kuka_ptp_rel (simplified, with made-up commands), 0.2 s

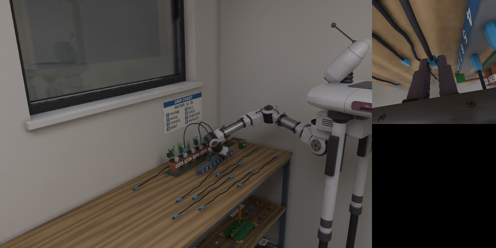R joints 13 104 -113 86 82 -103 -34, 792 107 915, 16 -65 -74, 97 23 1, 13. Torso joints 649. Base. Camera -434 1386 1660, 75 -60 -28, -63 -77 -3

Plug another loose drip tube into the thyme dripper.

PTP_REL {A1 2.17, A2 0.60, A3 3.15, A4 -1.89, A5 5.62, A6 0.94, A7 2.38}
GRIP(0.0)
